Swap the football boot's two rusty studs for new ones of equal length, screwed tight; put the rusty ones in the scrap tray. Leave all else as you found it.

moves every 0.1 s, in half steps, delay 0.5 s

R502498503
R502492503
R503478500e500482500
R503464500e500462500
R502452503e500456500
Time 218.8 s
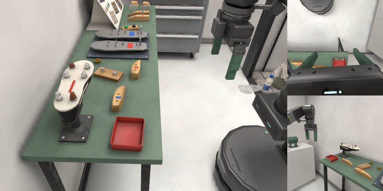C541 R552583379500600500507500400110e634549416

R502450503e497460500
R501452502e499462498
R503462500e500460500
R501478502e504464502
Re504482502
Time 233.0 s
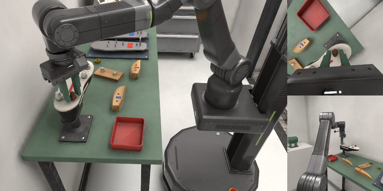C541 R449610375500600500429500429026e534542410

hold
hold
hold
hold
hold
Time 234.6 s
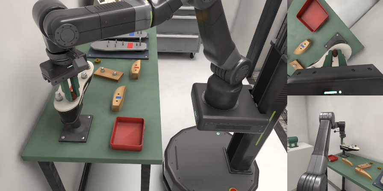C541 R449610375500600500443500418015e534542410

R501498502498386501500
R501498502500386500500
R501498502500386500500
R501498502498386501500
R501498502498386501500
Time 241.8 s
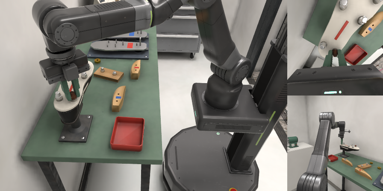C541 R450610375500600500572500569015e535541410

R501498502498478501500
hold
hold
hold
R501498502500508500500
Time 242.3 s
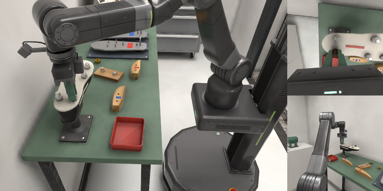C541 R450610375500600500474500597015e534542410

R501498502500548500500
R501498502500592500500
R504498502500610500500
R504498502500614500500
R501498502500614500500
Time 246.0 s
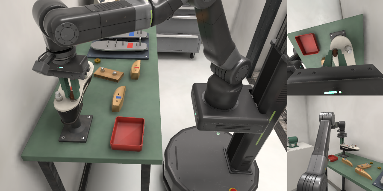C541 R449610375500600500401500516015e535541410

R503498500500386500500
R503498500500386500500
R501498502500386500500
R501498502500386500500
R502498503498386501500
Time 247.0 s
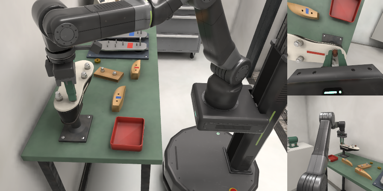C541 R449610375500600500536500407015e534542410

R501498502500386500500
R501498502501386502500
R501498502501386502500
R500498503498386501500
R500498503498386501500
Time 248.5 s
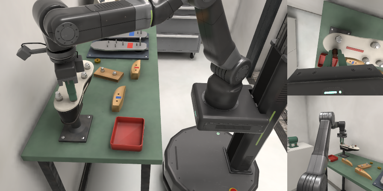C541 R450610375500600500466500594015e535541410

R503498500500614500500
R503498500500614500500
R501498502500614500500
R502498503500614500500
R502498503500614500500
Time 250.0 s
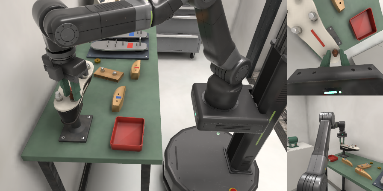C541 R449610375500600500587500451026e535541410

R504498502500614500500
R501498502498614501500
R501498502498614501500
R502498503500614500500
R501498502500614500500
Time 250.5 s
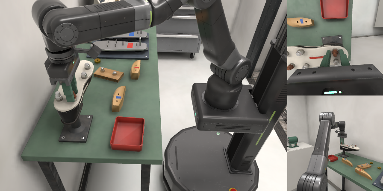C541 R449610375500600500498500400026e534542410

R501498502500606500473
R503498500500566500500
hold
hold
R502498503
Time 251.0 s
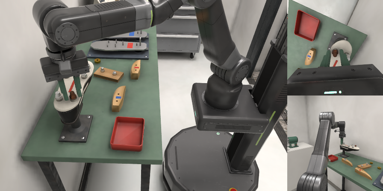C541 R449610375500600500406500466026e535541410

hold
hold
hold
R502498503500452500500
R502498503500404500500
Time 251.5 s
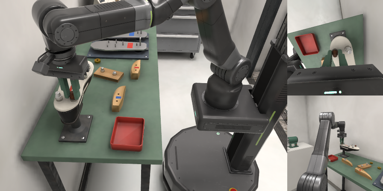C541 R449610374500600500401500516018e535542410

R502498503500388500500
R501498502500386500500
R501498502500384500500
R500498503500384500500
R500498503500386500500
R500498503500386500500
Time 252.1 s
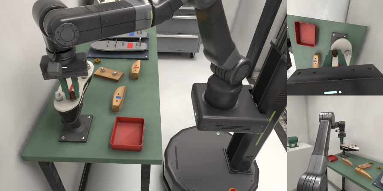C541 R450610374500600500405500470015e535541410

R500498503498386501500
R501498502498386501500
R501498502501384502500
R501498502500384500500
R501496502500386500500
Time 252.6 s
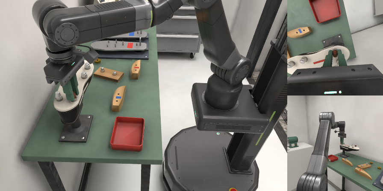C541 R450610375500600500473500404015e535542410

R501496502498386501500
R501496502498386501500
R501494502501386502500
R501494502500384500500
R501492502498384501500
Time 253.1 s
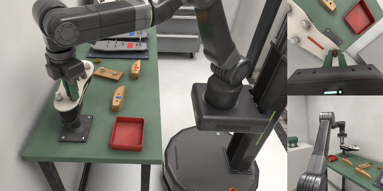C541 R450610375500600500580500441015e535541410

R501492502498386501500
R503492500500394500500
R501498502500434500500
hold
R502498503500496500500
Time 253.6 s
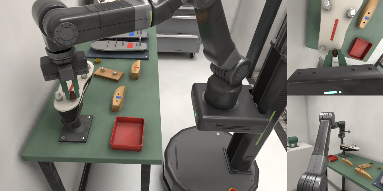C541 R449610375500600500589500545015e535542410

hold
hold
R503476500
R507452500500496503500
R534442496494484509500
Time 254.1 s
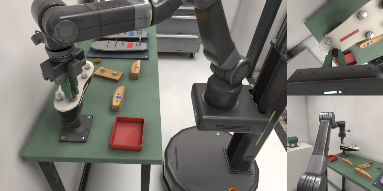C541 R449609375500600500547500588015e535541410

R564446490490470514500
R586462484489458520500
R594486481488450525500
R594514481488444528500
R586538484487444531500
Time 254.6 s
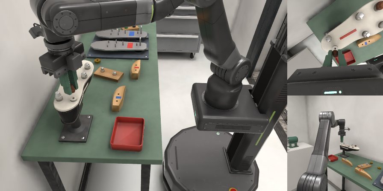C541 R450603374499600499544501590016e536541411

R567564488488446532500
R549582493488450532500
R533594494490456531500
R520594498493464532500
R512582499496474525500
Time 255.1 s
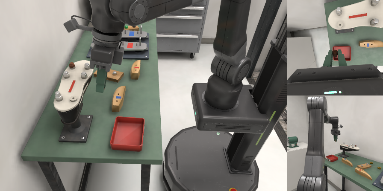C541 R471598369482597486504515599015e562526422

R507568500497480519500
R503552500498488514500
R501536502499494508500
R501518502
hold
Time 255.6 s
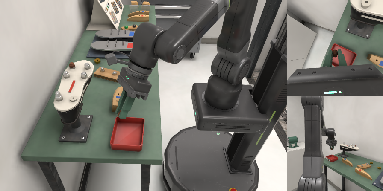C541 R484623367463586465453515587015e572522429

hold
hold
hold
R498500501
hold
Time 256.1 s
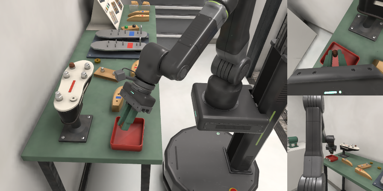C541 R485634367458582460445512583015e568523425

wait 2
R500516497500498500500
R503534493
R504544495
R502546499
R501536502
R501524502500500500510
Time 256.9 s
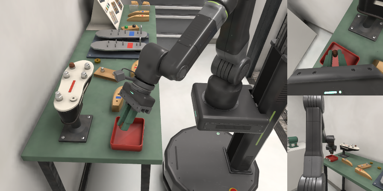C541 R484634367458582461445512583015e568524424

R501512502500500500507
hold
hold
hold
hold
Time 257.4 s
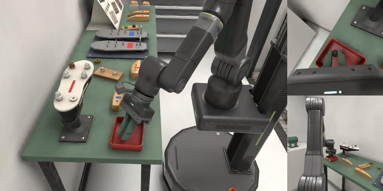C541 R485645365459582460444512582015e562527418

R501476502
R501450504
R498428518496508498500
R492418537494516495503
R486426564493524493500
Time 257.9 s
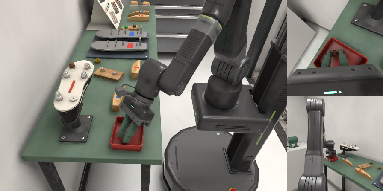C541 R485646365459582460444512582022e561527417

R482444586493532493508
R478462598491540491500
R476474605490544492505
R473486609492546489500
R475492610495548482505
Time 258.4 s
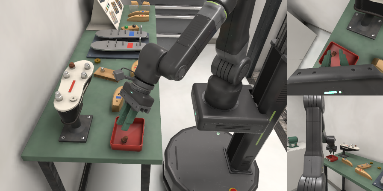C541 R484632369458582461449515585022e569523426

R473496612497550475500
R473498612501550470500
R473500612503552466500
R475502610505552465500
R473504609505552465500
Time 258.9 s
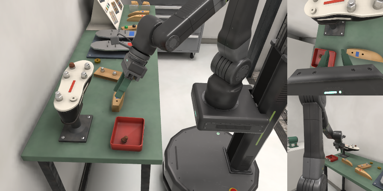C541 R478622396452583470485526595035e577520438

R475508608505550465500
R476516605503548466500
R477522599504544471500
R481532581503534476500
R486538561501526484500
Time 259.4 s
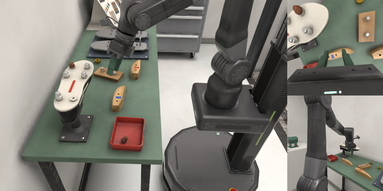C541 R471621426468594489538523590040e571521440

R492538537502516489500
R498530518503508493500
R501518504
R503506500500502500500
hold
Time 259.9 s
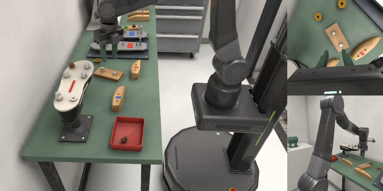C541 R466625451492600499573506568040e551526443

hold
hold
hold
hold
R503498498
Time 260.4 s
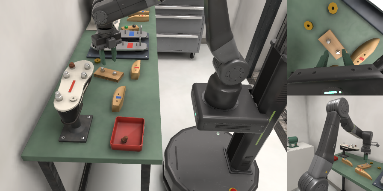C541 R464633458500600500581500559040e544529444

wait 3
R488508504500498500500
R476520507500496500500
R467530508500494500500
R465532510500494500500
R476534507
R490532502
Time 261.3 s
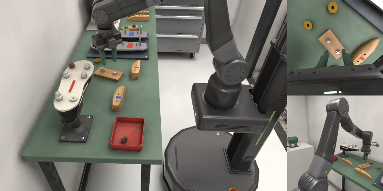C541 R464633458500600500581500559040e544529444

R499526498
R502518499
R502510499
hold
hold
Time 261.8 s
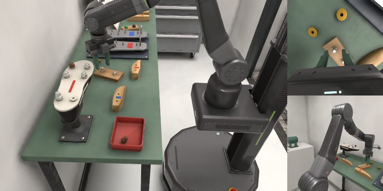C541 R456641460501600500578500562040e534535445

R501498502501498502460
hold
hold
R502498499
hold
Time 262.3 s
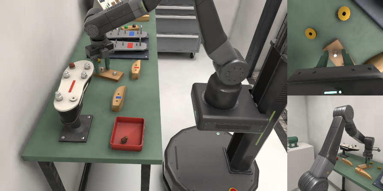C541 R456646460500600500578500562040e532536445

hold
hold
hold
R503476500498500501500
R502450499498498504500
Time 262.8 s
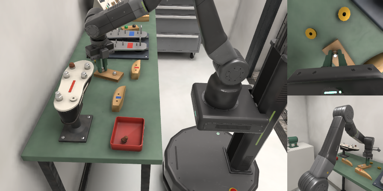C541 R456646460500600500578500563016e532536445

R502424496501494512500
R501408492501488519500
R501398484500484524500
R500398476501480529500
R498400462501474533500
R499404450502470535500
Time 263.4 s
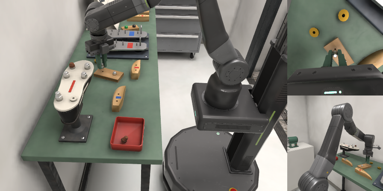C541 R456638460497600499577502564015e535534445

R499416432504466534500
R497428419505462531500
R496446407506460525500
R495460399506460515500
R494476394508458501500
